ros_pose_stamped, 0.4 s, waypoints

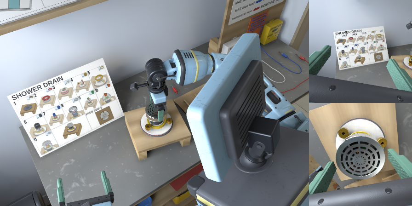R 561 -44 1026, 0 0 -100, 90 -43 0, 102. L 414 373 1180, 93 -36 -7, -36 -88 -29, 110. Base. Camera 18 448 1910, 49 -43 -76, -67 -74 -1
right_pose: {position: {x: 0.5611, y: -0.0439, z: 1.0256}, orientation: {x: 0.844, y: 0.536, z: 0.000, w: 0.001}}
right_gripper: {position: 0.1019}
left_pose: {position: {x: 0.4140, y: 0.3729, z: 1.1802}, orientation: {x: 0.691, y: -0.239, z: 0.682, w: 0.024}}
left_gripper: {position: 0.1100}
base: {forward: 0.0000, left: 0.0000, turn_left: 0.000}

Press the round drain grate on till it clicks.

right_pose: {position: {x: 0.5611, y: -0.0441, z: 1.0349}, orientation: {x: 0.842, y: 0.540, z: -0.001, w: 0.003}}
left_pose: {position: {x: 0.4140, y: 0.3722, z: 1.1803}, orientation: {x: 0.691, y: -0.239, z: 0.681, w: 0.024}}
base: {forward: 0.0000, left: -0.0001, turn_left: 0.000}
